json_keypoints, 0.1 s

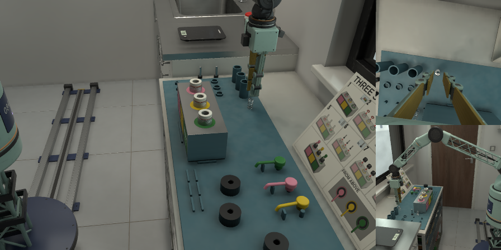R 991 -118 100, 0 0 -100, -19 -98 0, 33. Base. Camera 413 -1088 716, 26 77 -58, 95 -31 0
{"arm": {"points": [990.7, -117.8, 219.9, 995.6, -91.4, 100.0, 985.6, -143.6, 99.9]}, "base": [0.0, 0.0, 0.000]}

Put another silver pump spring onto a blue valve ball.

{"arm": {"points": [990.4, -114.8, 195.4, 995.2, -88.3, 75.5, 985.2, -140.6, 75.4]}, "base": [0.0, 0.1, 0.000]}
